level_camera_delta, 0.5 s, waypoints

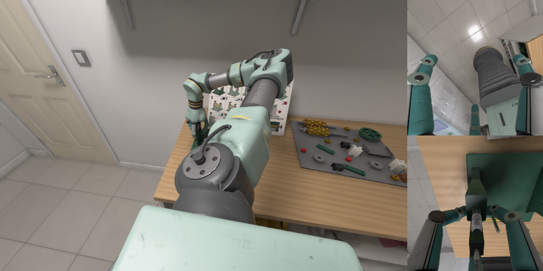R -32 502 573, 0 100 -1, 74 0 -68, 27, tips 0 -21 146, 19 12 147, -17 10 146. L -425 150 -23, 0 100 0, 18 0 98, 142, tips 0 82 147, 71 -41 147, -71 -41 147. Base. Head -80 42. Camera 583, 0 67 74, 100 0 0

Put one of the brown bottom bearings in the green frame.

R500509500500500500485t500502499i497497499m501499500 L500500500500500500500 B500500500 E500500
